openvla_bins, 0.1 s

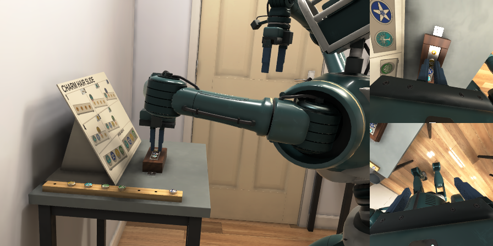R 275 -171 1019, -7 97 23, 58 -15 80, 110. L -93 78 1056, -8 97 24, 100 8 -2, 13. Base. Camera 1178, 7 -97 -23

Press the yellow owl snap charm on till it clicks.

128 128 128 128 128 128 255 128 129 128 128 128 128 30 128 128 128
